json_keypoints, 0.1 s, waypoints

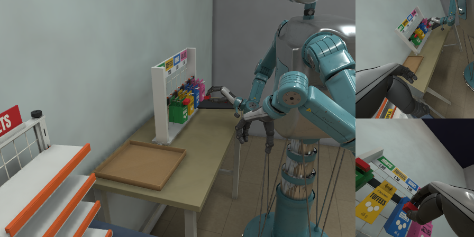R 407 -281 170, 91 -29 -29, 24 -21 95, 12, tips 15 35 124, 24 61 125, 7 62 125. L 273 411 273, 0 0 -100, -71 71 0, 70, tips 15 -4 125, 24 -89 126, 7 -90 126. Base. Camera 410 1203 703, 10 -91 -40, -99 -10 -4
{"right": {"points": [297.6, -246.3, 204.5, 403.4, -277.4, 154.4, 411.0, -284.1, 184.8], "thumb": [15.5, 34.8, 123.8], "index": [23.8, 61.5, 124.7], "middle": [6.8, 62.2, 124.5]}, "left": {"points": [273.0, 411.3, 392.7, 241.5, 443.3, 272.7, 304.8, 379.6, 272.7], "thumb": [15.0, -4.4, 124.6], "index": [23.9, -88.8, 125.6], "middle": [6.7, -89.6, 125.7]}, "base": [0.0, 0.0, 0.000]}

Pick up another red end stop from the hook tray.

{"right": {"points": [323.0, -177.2, 202.0, 437.8, -211.0, 188.3, 438.3, -211.5, 208.2], "thumb": [16.4, 48.6, 119.3], "index": [22.7, 54.5, 122.5], "middle": [6.3, 55.6, 122.0]}, "left": {"points": [274.2, 411.4, 392.6, 241.6, 442.6, 272.8, 304.9, 379.4, 272.5], "thumb": [15.1, -4.8, 124.5], "index": [23.9, -89.1, 125.6], "middle": [6.7, -90.0, 125.7]}, "base": [-0.1, 0.2, 0.000]}
